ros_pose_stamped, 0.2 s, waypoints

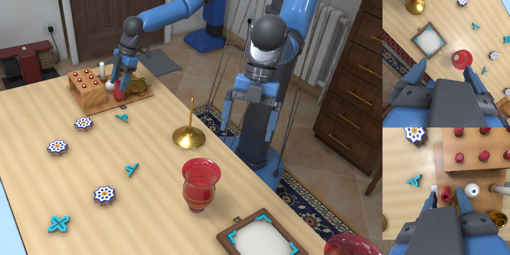R 529 -173 79, 34 5 -94, 13 -99 0, 50. L 485 464 314, 26 22 -94, 64 -77 0, 94. Base. Camera 972 897 843, -46 -61 -64, -83 55 7
right_pose: {position: {x: 0.5285, y: -0.1732, z: 0.0794}, orientation: {x: -0.983, y: -0.064, z: -0.173, w: 0.012}}
right_gripper: {position: 0.0501}
left_pose: {position: {x: 0.4852, y: 0.4640, z: 0.3143}, orientation: {x: -0.925, y: -0.337, z: -0.165, w: 0.060}}
left_gripper: {position: 0.0940}
base: {forward: 0.0000, left: 0.0000, turn_left: 0.000}

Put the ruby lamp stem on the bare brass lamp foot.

right_pose: {position: {x: 0.5283, y: -0.1733, z: 0.0797}, orientation: {x: -0.983, y: -0.064, z: -0.174, w: 0.012}}
right_gripper: {position: 0.0450}
left_pose: {position: {x: 0.4851, y: 0.4639, z: 0.3143}, orientation: {x: -0.925, y: -0.337, z: -0.165, w: 0.060}}
base: {forward: 0.0000, left: -0.0001, turn_left: 0.000}
